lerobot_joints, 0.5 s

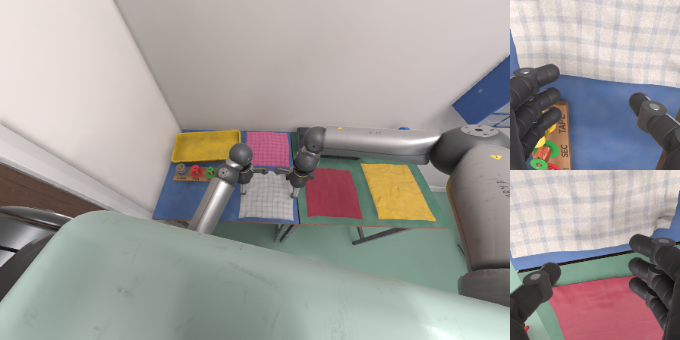R joints 81 21 -110 97 -66 -14 159, 479 -77 99, 6 1 -100, 99 10 6, 64, tips 0 -42 145, 23 39 147, 0 39 147, -23 41 147. L joints -1 -2 -12 112 -12 -108 32, 448 133 100, 6 1 -100, -99 -15 -6, 65, tips 0 42 145, 23 -40 147, 0 -40 147, -23 -40 147. Torso joints 865. Base. Camera 121 15 776, 51 11 -85, 22 -98 0
{"right_j1.pos": 81.3, "right_j2.pos": 21.3, "right_j3.pos": -110.0, "right_j4.pos": 97.3, "right_j5.pos": -66.1, "right_j6.pos": -14.3, "right_j7.pos": 159.3, "right_grip.pos": 50, "right_thumb_x.pos": 0.0, "right_thumb_y.pos": -41.9, "right_thumb_z.pos": 144.9, "right_index_x.pos": 23.0, "right_index_y.pos": 39.5, "right_index_z.pos": 146.7, "right_middle_x.pos": 0.0, "right_middle_y.pos": 39.5, "right_middle_z.pos": 146.7, "right_ring_x.pos": -23.0, "right_ring_y.pos": 40.7, "right_ring_z.pos": 146.9, "left_j1.pos": -0.7, "left_j2.pos": -2.1, "left_j3.pos": -12.4, "left_j4.pos": 111.6, "left_j5.pos": -11.7, "left_j6.pos": -108.1, "left_j7.pos": 31.9, "left_grip.pos": 51, "left_thumb_x.pos": 0.0, "left_thumb_y.pos": 42.0, "left_thumb_z.pos": 145.0, "left_index_x.pos": 23.0, "left_index_y.pos": -40.3, "left_index_z.pos": 146.7, "left_middle_x.pos": 0.0, "left_middle_y.pos": -40.3, "left_middle_z.pos": 146.7, "left_ring_x.pos": -23.0, "left_ring_y.pos": -40.0, "left_ring_z.pos": 146.7, "t1.pos": 864.7, "forward.pos": 0.0, "left.pos": 0.0, "turn_left.pos": 0.0}

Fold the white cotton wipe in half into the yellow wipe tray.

{"right_j1.pos": 79.9, "right_j2.pos": 20.0, "right_j3.pos": -111.4, "right_j4.pos": 94.1, "right_j5.pos": -64.5, "right_j6.pos": -13.4, "right_j7.pos": 157.9, "right_grip.pos": 51, "right_thumb_x.pos": 0.0, "right_thumb_y.pos": -41.9, "right_thumb_z.pos": 145.2, "right_index_x.pos": 23.0, "right_index_y.pos": 39.8, "right_index_z.pos": 146.8, "right_middle_x.pos": 0.0, "right_middle_y.pos": 39.8, "right_middle_z.pos": 146.8, "right_ring_x.pos": -23.0, "right_ring_y.pos": 40.6, "right_ring_z.pos": 146.9, "left_j1.pos": -0.7, "left_j2.pos": -2.2, "left_j3.pos": -11.9, "left_j4.pos": 108.5, "left_j5.pos": -11.8, "left_j6.pos": -106.0, "left_j7.pos": 31.2, "left_grip.pos": 51, "left_thumb_x.pos": 0.0, "left_thumb_y.pos": 41.5, "left_thumb_z.pos": 145.0, "left_index_x.pos": 23.0, "left_index_y.pos": -39.7, "left_index_z.pos": 146.7, "left_middle_x.pos": 0.0, "left_middle_y.pos": -40.4, "left_middle_z.pos": 146.6, "left_ring_x.pos": -23.0, "left_ring_y.pos": -40.4, "left_ring_z.pos": 147.1, "t1.pos": 866.5, "forward.pos": -0.1, "left.pos": -0.1, "turn_left.pos": 0.0}
